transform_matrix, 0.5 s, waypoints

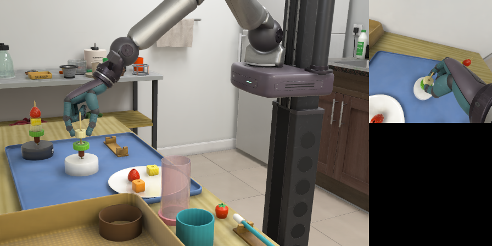R 718 267 109, 6 34 -94, 98 -18 0, 12, tips 15 27 124, 15 65 126, 6 43 67, -10 42 60, -21 41 54. Camera 818 1317 420, -33 -91 -27, -94 33 3
matrix: 0.164 0.984 0.061 0.718 0.925 -0.175 0.337 0.267 0.342 0.001 -0.940 0.109; gripper: 0.012; thumb: 0.015 0.027 0.124; index: 0.015 0.065 0.126; middle: 0.006 0.043 0.067; ring: -0.010 0.042 0.060; little: -0.021 0.041 0.054

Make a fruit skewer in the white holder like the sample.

matrix: 0.165 0.984 0.060 0.718 0.925 -0.176 0.336 0.267 0.341 0.000 -0.940 0.091; gripper: 0.000; thumb: 0.014 0.031 0.123; index: 0.015 0.059 0.124; middle: 0.006 0.043 0.068
